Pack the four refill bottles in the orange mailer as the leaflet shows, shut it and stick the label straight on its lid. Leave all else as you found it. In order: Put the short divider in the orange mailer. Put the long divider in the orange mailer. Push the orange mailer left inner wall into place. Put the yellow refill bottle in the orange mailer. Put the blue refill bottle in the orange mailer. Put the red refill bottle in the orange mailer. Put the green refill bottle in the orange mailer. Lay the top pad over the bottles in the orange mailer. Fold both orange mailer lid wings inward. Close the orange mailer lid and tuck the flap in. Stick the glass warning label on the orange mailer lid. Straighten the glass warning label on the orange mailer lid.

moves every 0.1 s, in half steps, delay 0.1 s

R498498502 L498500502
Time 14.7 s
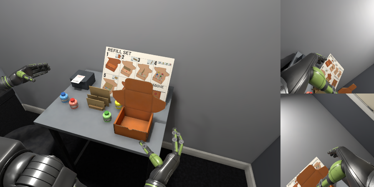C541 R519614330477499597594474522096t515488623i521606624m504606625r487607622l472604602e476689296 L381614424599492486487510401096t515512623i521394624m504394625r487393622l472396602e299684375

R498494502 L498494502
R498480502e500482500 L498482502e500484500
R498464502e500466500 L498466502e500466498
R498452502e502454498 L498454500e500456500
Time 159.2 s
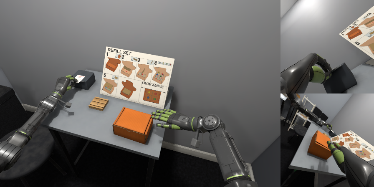C541 R539656366478596518423471558030t556604574i527643597m504654601r483645597l460623585e568618272 L404655459527544586487590458000t515459624i524447625m507447626r490460560l479460554e371653335

L497466492
L496446485r500499498l500499498
L501436480502500500500
L523448467
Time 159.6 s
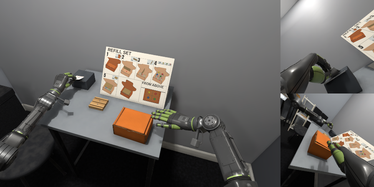C541 R539656366478596518423471558030t556604574i527643597m504654601r483645597l460623585e568618272 L403648457527544586487590458000t515458624i524446625m507448625r490459558l479460552e368653334

L551466448t501491497i499505498r499499499l500499499
L571484435
L580492430500502500500
L581496426m499506497r500498499
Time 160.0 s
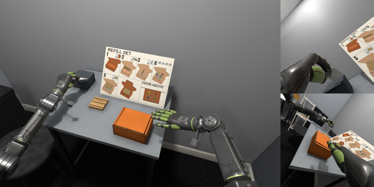C541 R539656366478596518423471558030t556604574i527643597m504654601r483645597l460623585e568618272 L415642446527544586487590458000t515458624i524447625m507448625r490458557l478458551e370660328

L581496426
L580498428
L580500428500502500500e558534457
L582500426498502500500
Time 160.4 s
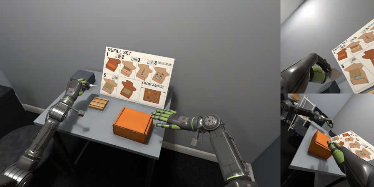C541 R539656366478596518423471558030t556604574i527643597m504654601r483645597l460623585e568618272 L433642430528544585486590458000t515458624i524447625m506448625r490457556l478458551e383670318

L582498428498502500500
L580498428
L580498428500502500500
L580498428e555512453
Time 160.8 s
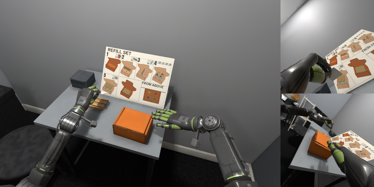C541 R539656366478596518424471558030t556604574i527643597m504654601r483645597l460623585e568618272 L451642415528545584485589457000t515458624i524447625m506448625r490457556l478458551e397676308

L580498428500502500500e537508463
L580500428e531506468
L580500428498502500500e528502473
L580498428e523500481
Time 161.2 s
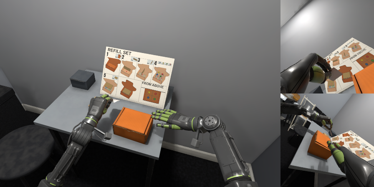C541 R539656366478596518424471558030t556604574i527643597m504654601r483645597l460623585e568618272 L469642399529546584485589457000t515458624i524447625m506448625r490457556l478458551e407678298

L578498428e517498492
L578500430500502500500e514496502
L573498433e512492514
L560498445498502500500e511492520
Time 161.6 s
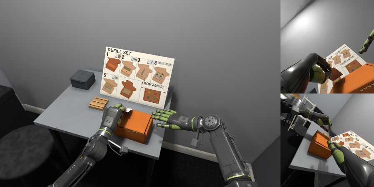C541 R539656366478596518424471558030t556604574i527643597m504654601r483645597l460623585e568618272 L487642384530546583484589457000t515458624i524447625m506448625r490457556l478458551e411678296

L542498461e510492517
L521498479500502500500e505496511
hold
hold
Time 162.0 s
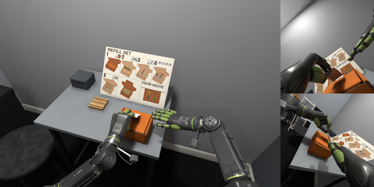C541 R539656366478596518424471558030t556604574i527643597m504654601r483645597l460623585e568618272 L495642377531547583484589456000t515458624i524447625m506448625r490457556l478458551e413676299

hold
L498498500
hold
R488500502 L502502502499502504500e494496513
R468504512 L505508507499508510500e481492538
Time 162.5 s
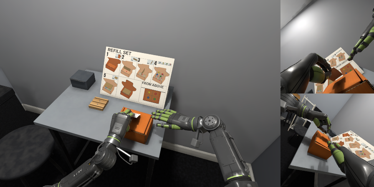C541 R539656366478596518423471558030t556604574i527643597m504654601r483645597l460623585e568618272 L495642377531547583483588456000t515458624i524447625m506448625r490457556l478458551e413677299

R451508520 L505514507494510511500e476490543
R443510523500498500500 L500518502493506507500e482492530
R443510523 L498518498491502505500e490496517
R447514521 L499518494490500503500e494496513
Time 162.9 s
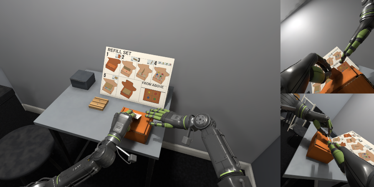C541 R531658370477596518423471557030t556604574i527643597m504654601r483645597l460623585e566619276 L496646378532551580476586455000t515458624i524447625m506448625r490457556l478458551e409675306

R453516516500500498500 L497514496492500503500e494496511
R460516513
R473516508
R488516502 L498496498
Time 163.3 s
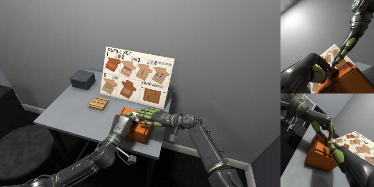C541 R521662374478596518423472557030t556604574i527643597m504654601r483645597l460623585e563621281 L496649378531556577474583450000t515458624i524447625m506448625r490457556l478458551e407674308

R496518499500500500500
R498518500
R498518500
R498518498m500499500
